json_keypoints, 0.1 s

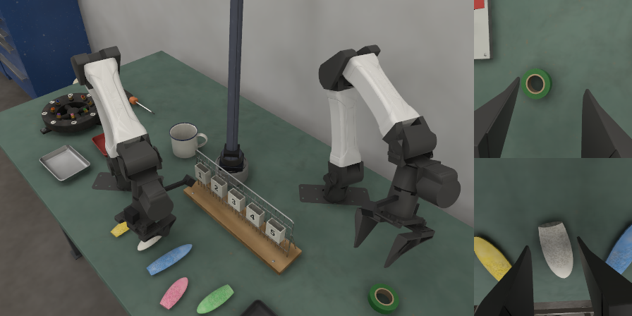R 223 -169 869, 14 -11 -98, 55 84 -1, 55. L 331 320 978, 47 -15 -87, -76 -57 -31, 75. Camera 774 58 1633, -73 -4 -68, -7 100 1
{"right": {"points": [206.7, -156.7, 986.9, 202.8, -200.8, 869.3, 243.9, -138.1, 868.2]}, "left": {"points": [274.8, 338.3, 1082.2, 294.7, 292.7, 963.1, 366.9, 347.1, 992.2]}}

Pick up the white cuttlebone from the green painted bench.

{"right": {"points": [208.3, -157.0, 981.2, 205.0, -200.3, 863.2, 245.9, -137.5, 862.8]}}
